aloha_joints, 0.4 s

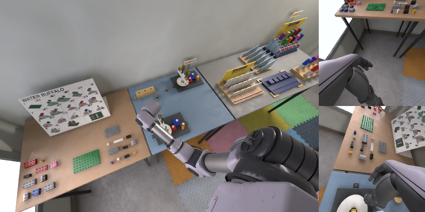R joints 6 -2 101 5 -96 -30, 419 -252 117, -35 -21 -91, 78 47 -41, 36, tips 15 21 124, 23 72 125, 5 72 125, -11 40 66, -27 38 59. L joints -62 26 133 20 -56 35, 76 289 92, -41 -34 -84, -86 -17 49, 96, tips 15 12 123, 26 -105 124, 5 -106 125, -16 -106 122, -40 -102 103. Torso joints 580. Base. Head -53 60. Camera 200 -53 895, 30 -40 -87, -80 -60 0
[-1.085, 0.454, 2.322, 0.348, -0.972, 0.605, 1.00, 0.015, 0.012, 0.123, 0.026, -0.105, 0.124, 0.005, -0.106, 0.125, -0.016, -0.106, 0.122, -0.040, -0.102, 0.103, 0.111, -0.036, 1.761, 0.079, -1.679, -0.528, 0.38, 0.015, 0.021, 0.124, 0.023, 0.072, 0.125, 0.005, 0.072, 0.125, -0.011, 0.040, 0.066, -0.027, 0.038, 0.059, 0.580, 0.000, 0.000, 0.000, -0.922, 1.048]

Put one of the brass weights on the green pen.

[-1.087, 0.457, 2.322, 0.348, -0.970, 0.607, 1.00, 0.015, 0.012, 0.123, 0.026, -0.105, 0.124, 0.005, -0.106, 0.125, -0.016, -0.106, 0.122, -0.040, -0.102, 0.103, 0.164, 0.204, 1.664, 0.359, -1.465, -0.401, 0.26, 0.015, 0.026, 0.124, 0.023, 0.070, 0.125, 0.005, 0.069, 0.124, -0.011, 0.040, 0.066, -0.027, 0.038, 0.059, 0.580, 0.000, 0.000, 0.000, -0.922, 1.048]
